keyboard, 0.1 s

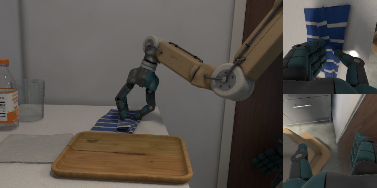R 616 624 1245, -66 75 4, 9 3 100, 156, tips 0 -96 181, 43 93 184, 14 93 184, -14 93 184, -43 93 184. L -27 299 1075, -31 95 7, 95 31 -6, 27, tips 0 28 180, 43 -25 184, 14 -25 184, -14 -25 184, -43 -25 184. Camera 1245, 1 21 98, 100 -3 0

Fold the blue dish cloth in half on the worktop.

L> d2 r1 j3 x2 thumb 0 -3 1 index 0 3 0 middle 0 3 0 ring 0 3 0 little 0 3 0
